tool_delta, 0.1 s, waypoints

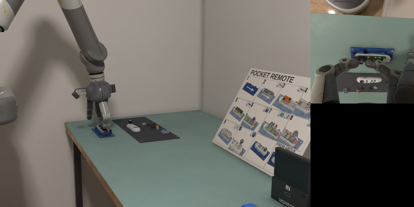R -203 364 1468, 10 99 6, -36 -2 93, 14, tips 0 -20 158, 30 122 159, 0 17 160, -30 123 158. Camera 404, 0 19 98, 100 1 0

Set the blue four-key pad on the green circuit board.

R496499497500500501502t500498500i500502499m500503500r500501498
